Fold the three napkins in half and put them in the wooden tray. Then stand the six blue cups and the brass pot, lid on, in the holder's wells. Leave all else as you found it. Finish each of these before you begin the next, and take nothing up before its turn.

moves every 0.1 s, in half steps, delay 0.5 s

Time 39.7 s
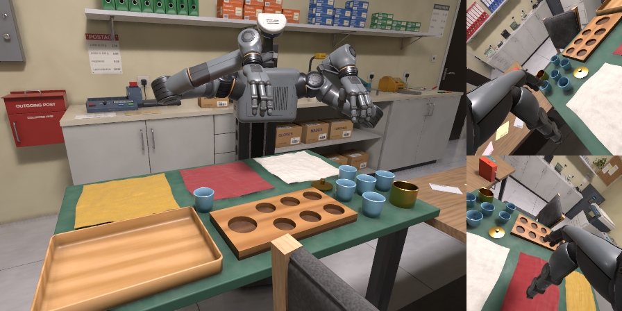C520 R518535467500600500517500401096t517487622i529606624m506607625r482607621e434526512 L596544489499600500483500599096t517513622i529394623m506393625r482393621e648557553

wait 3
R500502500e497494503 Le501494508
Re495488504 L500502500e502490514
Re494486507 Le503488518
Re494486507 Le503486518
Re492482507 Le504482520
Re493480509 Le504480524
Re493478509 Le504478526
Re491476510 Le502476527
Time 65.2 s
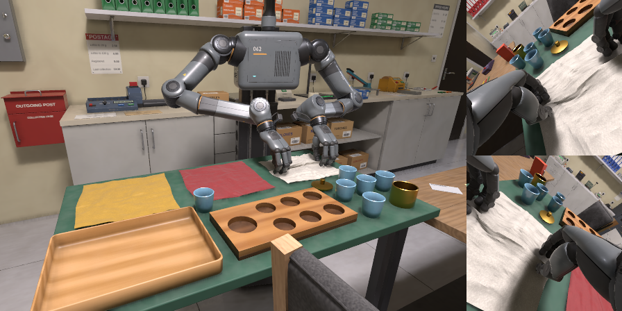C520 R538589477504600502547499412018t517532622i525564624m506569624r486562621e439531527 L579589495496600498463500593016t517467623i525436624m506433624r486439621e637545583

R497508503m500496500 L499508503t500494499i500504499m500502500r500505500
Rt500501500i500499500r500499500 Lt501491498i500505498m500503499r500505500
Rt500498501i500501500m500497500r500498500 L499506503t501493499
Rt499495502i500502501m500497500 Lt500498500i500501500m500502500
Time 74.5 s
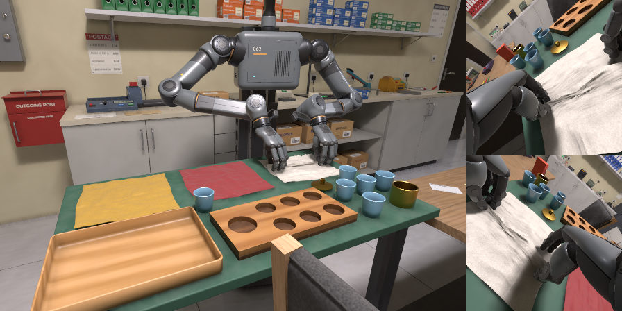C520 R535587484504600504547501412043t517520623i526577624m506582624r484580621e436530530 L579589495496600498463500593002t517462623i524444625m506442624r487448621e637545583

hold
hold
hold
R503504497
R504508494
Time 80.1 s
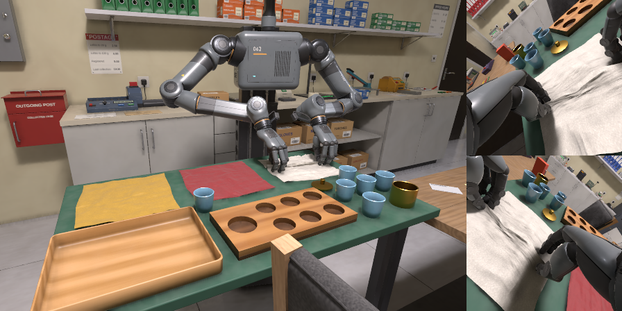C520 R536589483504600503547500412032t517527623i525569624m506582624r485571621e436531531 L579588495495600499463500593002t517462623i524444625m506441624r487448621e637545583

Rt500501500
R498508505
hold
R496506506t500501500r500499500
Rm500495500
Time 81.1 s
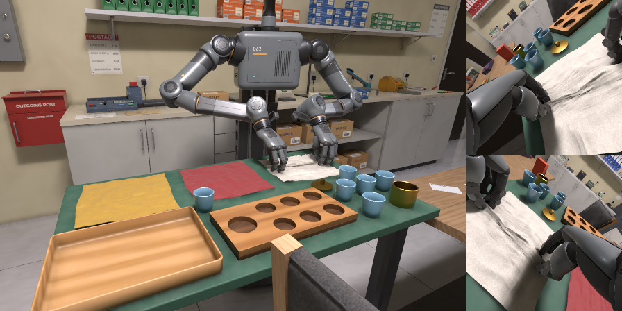C520 R536589484504600502547500412023t518533622i525564624m506582624r486568621e436531531 L579588495495600499463500593002t517462623i524444625m506441624r487448621e637545583

Rm500495500r500499500
hold
Ri500499500m500495500
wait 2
Rt500499500i500501500m500494500
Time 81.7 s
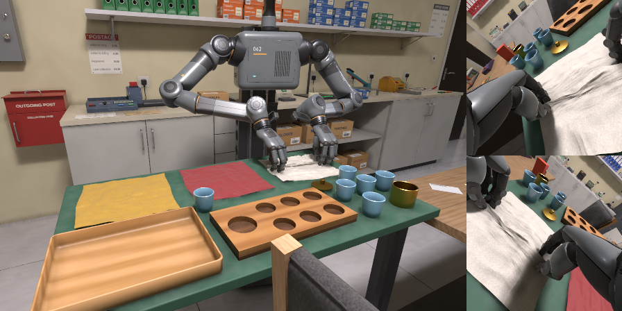C520 R536589484504600502547500412022t518534622i525563624m506582624r486568621e436531531 L579588495495600499463500593002t517462623i524444625m506441624r487448621e637545583

R500508500t499495501i500504501m500493500r500502500
R501508497t499487501i501511501m500494500r499507500
R501508497t499486501i501511501r499508500
R500508496t500489501m500496500
R502506495t500492500i501506500m500499500r500505500
R502506495i500504500r500504500
R502506495t500494500i501506500m500506501r500505500
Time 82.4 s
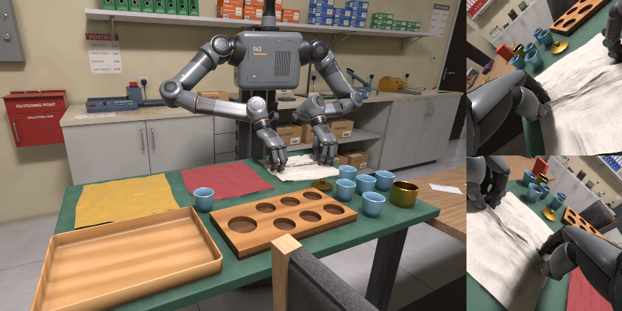C520 R536589483504600502547500412027t517529623i525567625m506579625r485570621e436531531 L579588495495600499463500593002t517462623i524444625m506441624r487448621e637545583

R503506492t500496500m500506501r500503500
R503506492t500493500i501511500m500512501r500506500 Lt500503501i500498500m500501500r499494500
R503506490t500497500i501508500m500510502r500502500
R504506490t500494501i501512500m500516502r499506500
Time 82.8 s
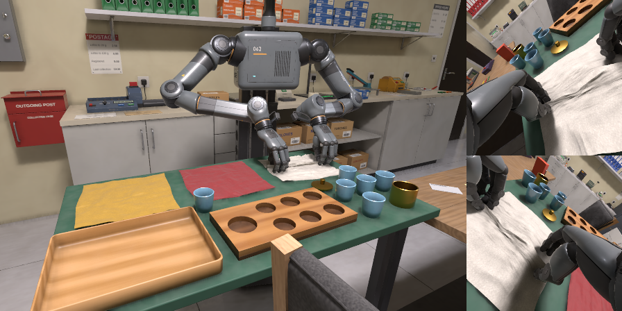C520 R537589482504600503547501412041t517517623i526575625m506575624r485577621e437532530 L579588495495600499463500593002t517462623i524444625m506441624r487448621e637545583

R504506490t500498500i501506500m500512502r500502500 Lt500501500
R503506490t500493500i501506500m500520501r499507500 Lm500501500
R503506490t500497500i500501500m500517501r500503500
R503506490t500494500i500503500m500521500r499506500 Lm500501500
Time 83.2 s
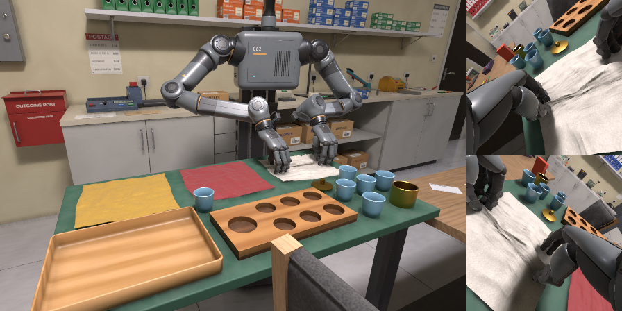C520 R537589481504600503547501412053t517511623i527582625m506578623r484583621e438532529 L579588495495600499463500593005t517464624i524443625m506441625r487444621e637545583

R503506492t500496500m500517500
Rm500514500
Lm500501500
Rm500507500
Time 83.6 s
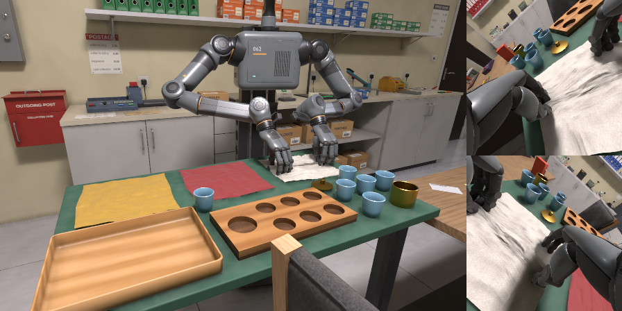C520 R538589479504600503547500412067t517506624i528590625m506587624r484588621e439532528 L579588495495600498463500593006t517464624i524442625m506442625r486442621e637545583

Rm500505501
Rm500503501
R499498498500500500500m500502501
R497490499500502500500m500501501
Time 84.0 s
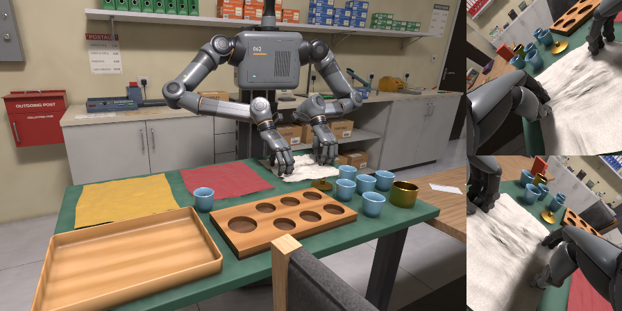C520 R539589479504600503547500412077t517502624i528592625m506599624r483592621e440532528 L579588495495600498463500593006t517465624i524442625m506442625r486442621e637545583

R497480497499502498500m500497500
R497484499m500493500
R498494501m500493499
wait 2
R502498495498500501500t500503500i500497500m500498500r500497500
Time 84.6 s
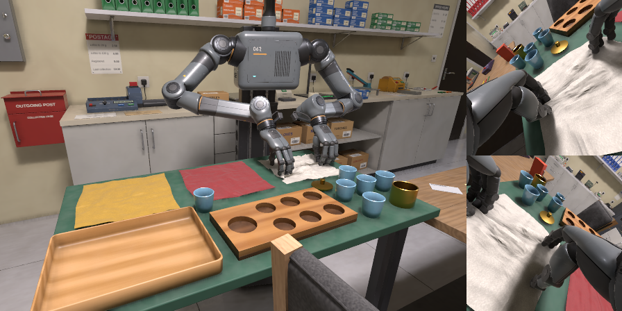C520 R538586478505600502546499411077t516502624i528592625m506599625r483592621e439532528 L579588495495600499463500593005t517465624i524442625m506443625r486442621e637545583

R505496491t500508500i499492500m500492500r501491500
R506496489497498499500t500512500i499488500m500488500r501488500
R506496489t500511500i499488500m500488500r501489500 Lm500499500
Rt500501500i500499500m500499500r500496500
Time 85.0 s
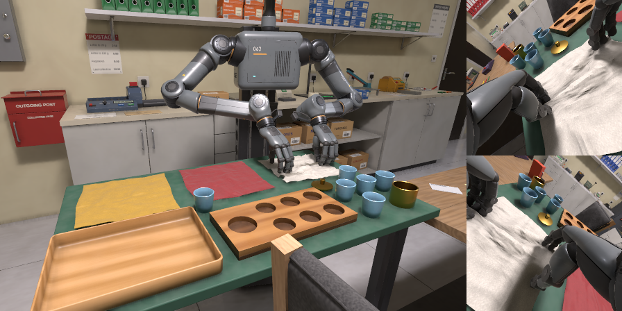C520 R538586478505600502546499411074t516502624i528592625m506592624r483592621e438531528 L579588495495600499463500593005t517465624i524442625m506443625r486442621e637545583

Rt501506500i500497500m500499500r500497500
R500500500t500502500i500498500m500497500
Rt500504500
Rt500502500i500498500m500499500
